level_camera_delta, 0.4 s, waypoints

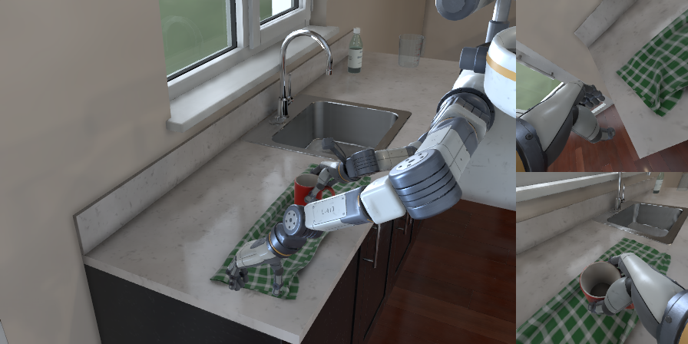R 124 757 1277, -64 77 3, 6 1 100, 71, tips 15 5 124, 21 90 125, 4 92 125, -13 88 122, -28 88 110. L -12 737 862, 0 100 -1, 88 -1 -48, 60, tips 15 -9 124, 21 -84 126, 4 -84 125, -13 -85 122, -28 -87 110. Camera 1749, -1 48 88, 100 2 0

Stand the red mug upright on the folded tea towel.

R501508499501499501486t502536494i499481500m500489499r500493500l500500500 L500500500500500500501t500500500i500500500m500500500r500500500l499501500
